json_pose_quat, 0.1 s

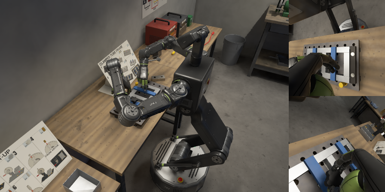R 344 18 954, 0 0 -100, -39 92 0, 31, tips 15 23 124, 25 68 125, 6 69 126, -10 43 56, -22 41 51. L 370 298 1071, 43 11 -90, 69 60 40, 64, tips 15 -7 124, 24 -86 126, 6 -86 125, -10 -41 66, -22 -39 60. Base. Camera -221 1087 1892, 36 -67 -65, -88 -47 1
{"right": {"position": [0.344, 0.018, 0.954], "rotation": [0.001, 0.199, -0.980, 0.002], "gripper": 0.031, "thumb": [0.015, 0.023, 0.124], "index": [0.025, 0.068, 0.125], "middle": [0.006, 0.069, 0.126], "ring": [-0.010, 0.043, 0.056], "little": [-0.022, 0.041, 0.051]}, "left": {"position": [0.370, 0.298, 1.071], "rotation": [0.175, 0.422, 0.878, 0.144], "gripper": 0.064, "thumb": [0.015, -0.007, 0.124], "index": [0.024, -0.086, 0.126], "middle": [0.006, -0.086, 0.125], "ring": [-0.010, -0.041, 0.066], "little": [-0.022, -0.039, 0.060]}, "base": [0.000, 0.000, 0.000]}

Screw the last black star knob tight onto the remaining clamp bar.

{"right": {"position": [0.345, 0.019, 0.952], "rotation": [-0.003, 0.199, -0.980, 0.001], "gripper": 0.016, "thumb": [0.018, 0.058, 0.111], "index": [0.021, 0.049, 0.119], "middle": [0.006, 0.050, 0.118], "little": [-0.021, 0.041, 0.051]}, "left": {"position": [0.370, 0.299, 1.070], "gripper": 0.065, "thumb": [0.016, -0.006, 0.124]}}
